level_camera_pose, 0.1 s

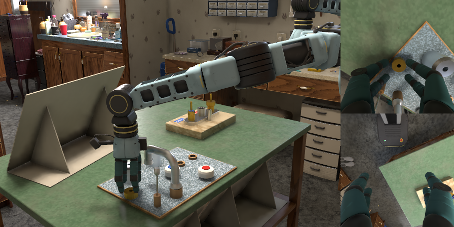R 447 271 1273, 0 100 0, -90 0 -43, 112, tips 19 -66 131, 19 66 131, -19 66 131, -19 -66 131. L -117 466 836, 1 100 -1, 1 1 100, 33, tips 19 25 131, 19 -25 131, -19 -25 131, -19 24 131. Base. Camera 1356, -1 32 95, 100 3 0
R612568568500600500410500457112t500500500i500500500m500500500r500500500 L471617459501600499501501600033t500500500i500500500m500500500r500500500 B500500500

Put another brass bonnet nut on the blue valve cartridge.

L471620459500600499501501600034
